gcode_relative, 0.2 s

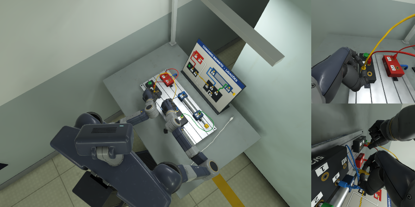R 513 15 108, 78 -6 -62, 8 100 0, 1, tips 17 34 106, 18 57 108, 7 45 62, -10 43 56, -22 42 51. L 528 162 93, 69 -7 -73, -13 -99 -3, 2, tips 17 -34 107, 18 -57 108, 6 -45 62, -10 -43 56, -22 -42 51. Base. Camera 40 -230 1382, 30 24 -92, 54 -84 -4

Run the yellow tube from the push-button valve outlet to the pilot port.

T1 G91 G1 X0.0 Y0.0 Z0.0 A0.0 B0.0 C0.0 S0.0
T2 G91 G1 X0.0 Y0.0 Z0.0 A0.0 B0.0 C0.0 S0.6
